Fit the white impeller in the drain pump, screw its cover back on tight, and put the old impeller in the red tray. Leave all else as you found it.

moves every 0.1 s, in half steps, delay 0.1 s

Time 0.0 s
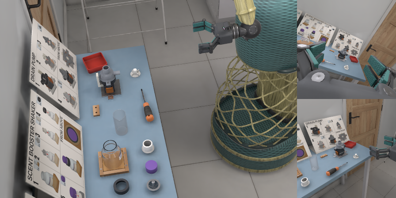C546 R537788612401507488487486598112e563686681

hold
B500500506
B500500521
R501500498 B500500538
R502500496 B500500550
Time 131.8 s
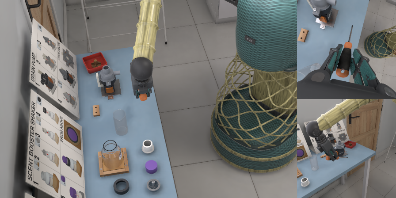C546 R478819574494593536599501514032e507723658

R442388574449514494500e459452692
R437398580451514495500
R432406585453514496500
R432416591452514498500
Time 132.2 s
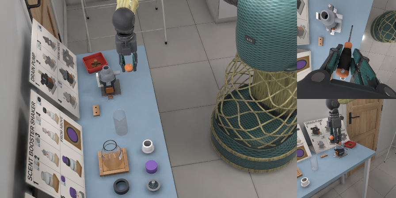C546 R463793593499600494600501502032e497711710

R434426594453514499500e477528690
R436434595455514500500e483546684
R439456594456512502500e489558672
R444478593460512504500e493570660
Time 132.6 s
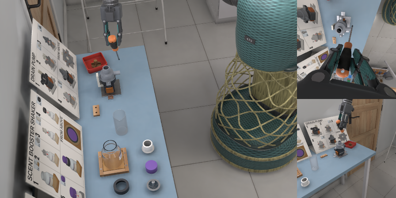C546 R451780612497593463600500493032e494717741

R447488592460512504500
R454506573465510502500
R463530551471510503500
R478542513483506503500
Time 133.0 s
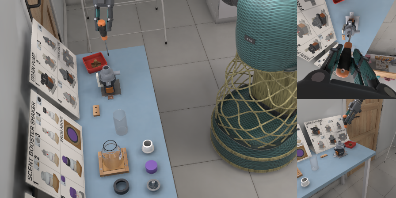C546 R439780630491578439599500485032e493734773

R494544486493502501500
R502534474
R505522480
R503510490
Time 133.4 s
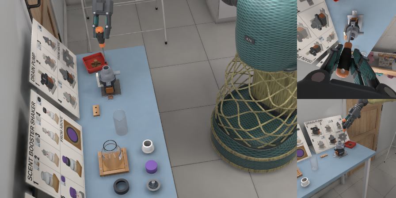C546 R438789627489575435599500483032e491740776

R498506499
R498504499
hold
hold
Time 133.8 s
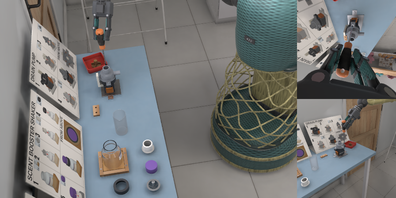C546 R437790627489575435599499483032e491740776

hold
R503504495502500501500
R504510488e496498489
R505510487e496500491
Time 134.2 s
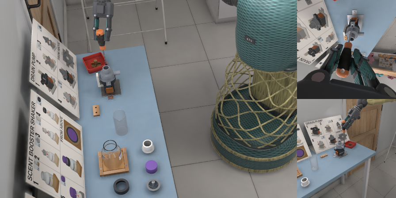C546 R437791626489575435599500483032e491739775

R502508492e496502496
R501506498
R501506498
hold
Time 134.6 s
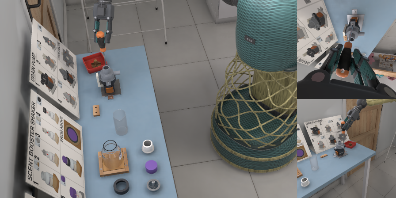C546 R437792625488575435599501483032e490739773

hold
hold
R500496500
R499490502
R499490502
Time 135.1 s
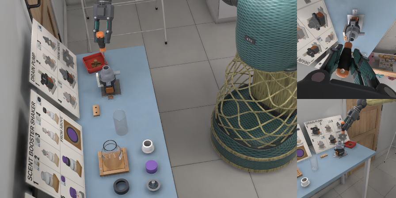C546 R437792625489575435599500483032e490739773

R500494500
R501500498
R501502498
hold
